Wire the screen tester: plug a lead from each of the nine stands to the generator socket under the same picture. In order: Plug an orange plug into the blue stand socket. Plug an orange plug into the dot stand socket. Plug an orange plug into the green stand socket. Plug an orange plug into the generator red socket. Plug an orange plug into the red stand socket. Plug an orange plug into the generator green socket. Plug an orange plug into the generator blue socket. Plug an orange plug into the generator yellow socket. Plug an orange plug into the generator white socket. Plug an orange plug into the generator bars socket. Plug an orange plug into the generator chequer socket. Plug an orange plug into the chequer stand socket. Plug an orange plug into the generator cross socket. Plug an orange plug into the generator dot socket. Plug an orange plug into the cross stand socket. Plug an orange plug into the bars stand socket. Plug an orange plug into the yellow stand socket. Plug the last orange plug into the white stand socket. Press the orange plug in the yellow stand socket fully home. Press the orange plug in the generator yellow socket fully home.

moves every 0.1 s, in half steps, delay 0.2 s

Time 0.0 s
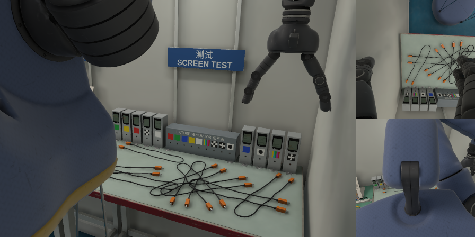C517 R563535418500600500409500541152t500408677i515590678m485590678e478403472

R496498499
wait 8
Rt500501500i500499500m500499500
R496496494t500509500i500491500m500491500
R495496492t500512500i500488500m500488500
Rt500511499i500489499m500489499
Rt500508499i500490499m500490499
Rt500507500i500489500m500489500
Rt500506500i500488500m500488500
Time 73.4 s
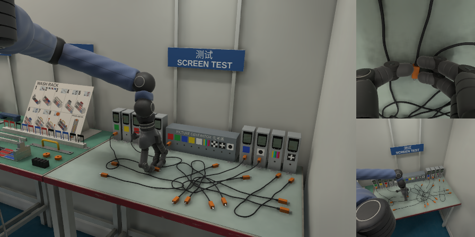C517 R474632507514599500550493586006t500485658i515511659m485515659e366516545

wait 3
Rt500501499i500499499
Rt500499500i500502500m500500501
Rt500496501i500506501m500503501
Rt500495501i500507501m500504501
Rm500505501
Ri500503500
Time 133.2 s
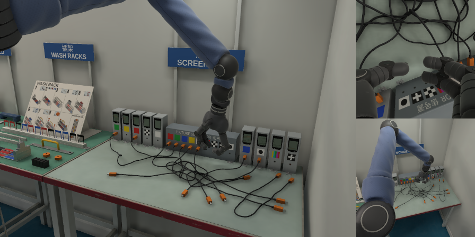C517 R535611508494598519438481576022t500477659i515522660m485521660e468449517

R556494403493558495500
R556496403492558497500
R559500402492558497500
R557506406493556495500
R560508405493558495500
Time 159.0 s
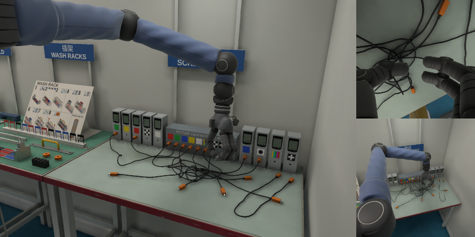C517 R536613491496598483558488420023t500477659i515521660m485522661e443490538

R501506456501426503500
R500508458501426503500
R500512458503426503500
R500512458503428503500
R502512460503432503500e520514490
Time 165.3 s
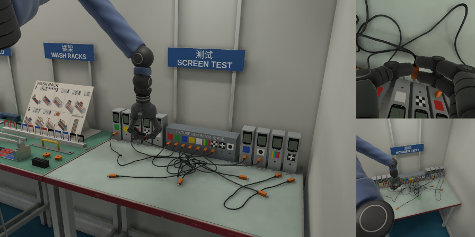C517 R459611540502599511403499524004t500485659i515509659m485513660e385443541

R478540567500502500500e413620524
R492536552e456592516
R502530537
R507518522
R503508510
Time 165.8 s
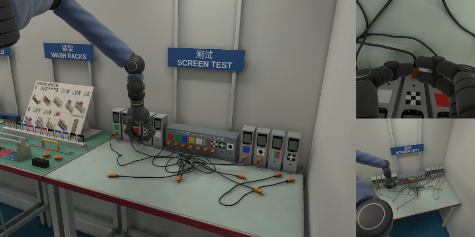C517 R453622558504599511407500536004t500485659i515509659m485513660e368465545

hold
hold
hold
R502494501e497518503
R507494505e492526504
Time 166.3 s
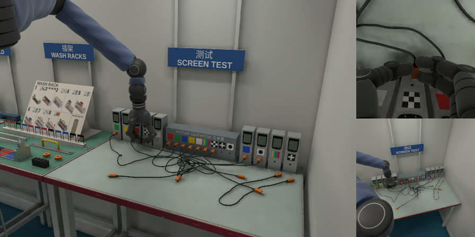C517 R454624561504599511407499536004t500485659i515509659m485513660e369466546

R504496508e492528504
R504496508e497524503
R504496508e501516503
R503496510e508512503
R503494510
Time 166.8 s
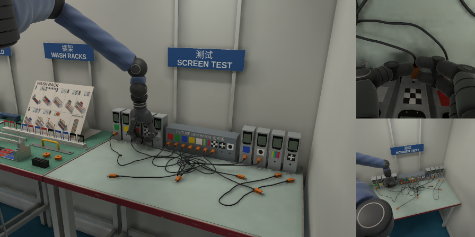C517 R455623562504599511407499536004t500485659i515509659m485513660e366471546

R503494510
R504494512
R503494514
R503496514
R505496515
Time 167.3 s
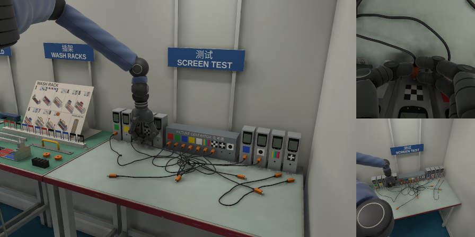C517 R456623564504599511407499536004t500485659i515509659m485513660e367471546

hold
hold
hold
R501496504
R498496499
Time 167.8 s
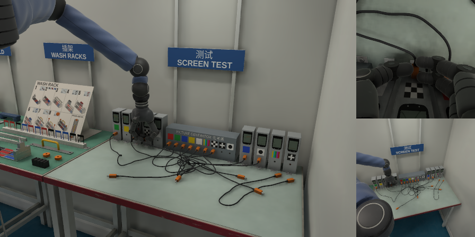C517 R457623565504599511407499536004t500485659i515509659m485513660e368472546

R497496497
R497496497
R497496497
hold
hold
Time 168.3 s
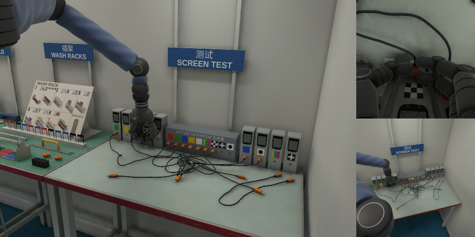C517 R457623565504599512407499536004t500485659i515509659m485513660e367471546

Rt500517489i500487493m500485492
Rt500508495i500497497m500494496
Rt500497499i500508500m500505499
Rt500493500i500513501m500508500
Rt500492500i500514501m500509500
Rt500493501i500507501
R499496497t500498500m500502500
hold
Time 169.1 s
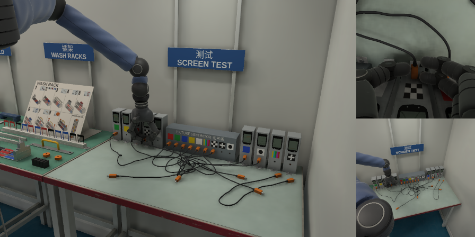C517 R456623565504599511407499536021t500477659i515521660m485521660e367471546

R503488492
R505476485t500501500
R520464473501502498500
R542460460500504500500
R565462449500508500500
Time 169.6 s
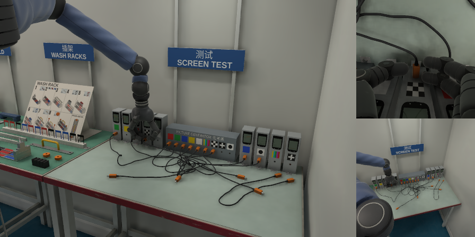C517 R458620563504599512407500536023t500477659i515522660m485522660e368468546

R586468444498512499500
R595474443498512499500
R601478443498512499500
R601480443501514498500
R603484446501514498500
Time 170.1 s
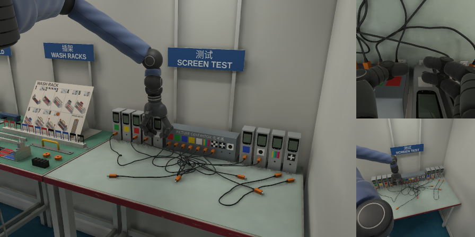C517 R479612549505599510410500544022t500477659i515522660m485522660e387465547

R603486446499512497500e600504494
R603490446499512497500e601506490
R604492446501514498500e605516487
R604494448501514498500
R604496448499512497500
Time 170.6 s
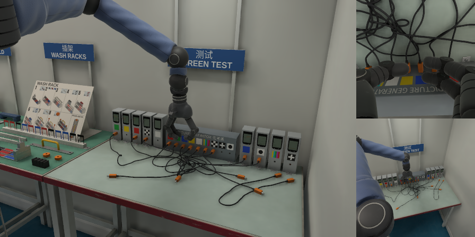C517 R505610537508599509416501554022t500477659i515522660m485522660e408465545

R604496448499512497500
R604498448499512497500
R603500450501514498500
R604502448501514498500
R604504448501512498500
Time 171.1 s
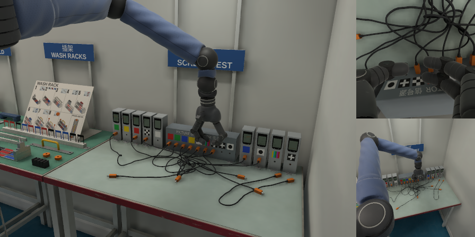C517 R537610522509599507424503565022t500477659i515522660m485522660e440470538

R605506451499512497500
R603510450499512497500
R602512452501512498500
R603516450501510498500
R598518452501508496500
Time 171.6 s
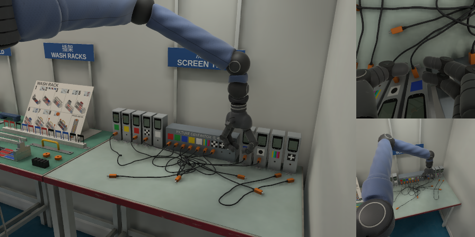C517 R566613509510599505432503573022t500477659i515522660m485522660e466476525

R588522457
R574524465
R557528472
R539528480
R521526489
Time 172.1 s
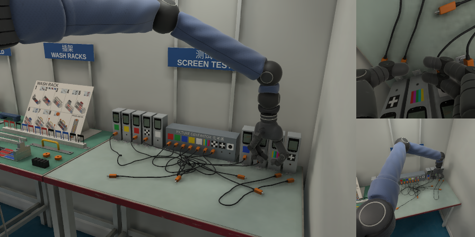C517 R591620498511599505436504576022t500477659i515522660m485522660e486484510

R508516495
hold
R496498499500500500500
hold
hold
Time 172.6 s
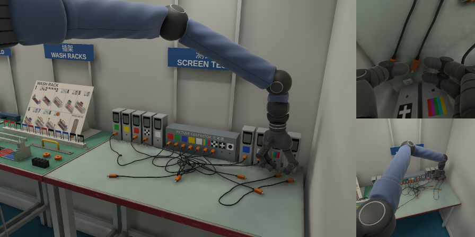C517 R596625496512599505436504576022t500477659i515522660m485522660e489487507

R498508499504506501500
R496520499507514505500
R497524497509518505500
R497520497509516505500
R497510497
